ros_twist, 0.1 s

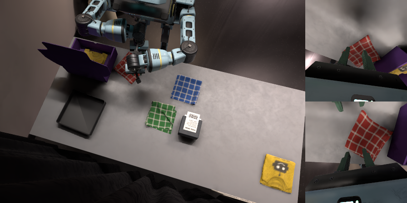R 410 35 920, 21 -5 -98, 29 -95 11, 37. L 530 56 923, -14 -6 -99, 29 -96 2, 37. Base. Camera 1039 349 2142, -28 -12 -95, -26 96 -4

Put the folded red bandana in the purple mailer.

right_twist: {linear: {x: 0.007, y: 0.030, z: -0.040}, angular: {x: -0.02, y: -0.06, z: -0.61}}
right_gripper: {position: 0.037}
left_twist: {linear: {x: 0.008, y: -0.031, z: -0.054}, angular: {x: -0.06, y: 0.01, z: -0.66}}
left_gripper: {position: 0.037}
cmd_vel: {linear: {x: 0.000, y: 0.000}, angular: {z: 0.00}}
